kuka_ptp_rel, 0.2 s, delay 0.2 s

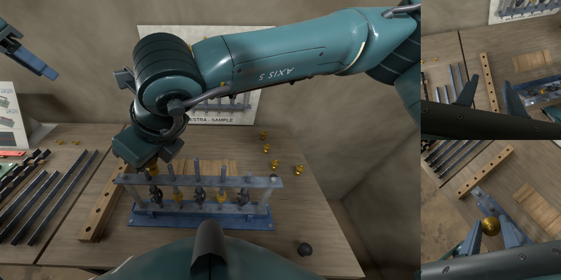R joints 110 8 -89 114 -92 67 52, 325 124 311, 24 39 -89, 86 -52 0, 32. L joints 123 69 -94 93 -77 91 -1, 487 375 424, 39 -18 -90, -45 -89 -1, 44. Torso joints 431. Base. Head 0 43. Camera 112 0 564, 73 0 -69, 0 -100 0

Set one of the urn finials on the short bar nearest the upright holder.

R: GRIP(0.4)
